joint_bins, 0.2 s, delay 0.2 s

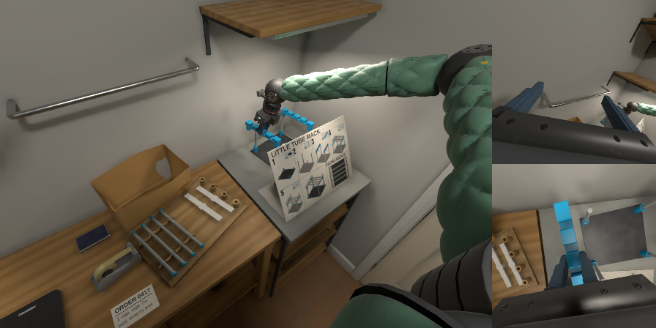R joints 93 56 -113 94 85 -55 19, 848 -395 216, 24 10 -97, 36 -93 -1, 22. L joints 58 92 -43 143 35 -32 -109, 620 331 680, 91 -40 -7, -39 -92 6, 110. Torso joints 849. Base. Head -22 45. Camera 137 -30 810, 65 -26 -71, -37 -93 0

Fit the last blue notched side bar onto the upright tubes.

128 128 128 128 128 128 128 0 128 128 128 128 128 128 128 255 128 128 128 128 128 128
